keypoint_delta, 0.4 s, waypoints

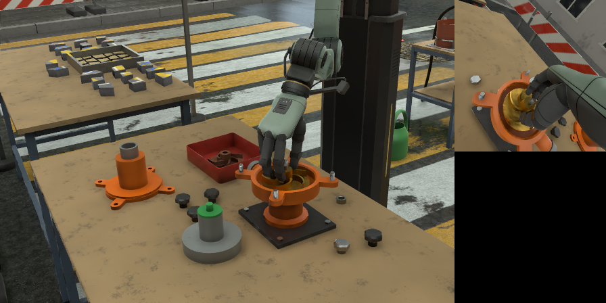R 106 521 1053, 0 100 0, -64 0 -77, 46, tips 19 24 148, 31 88 150, 8 89 150, -13 49 73. Base. Camera 1440, -2 41 91, 100 5 0

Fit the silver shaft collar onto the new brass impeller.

R503460502497501496504501505t500502500i500496500m500497500r500500506 B500500500
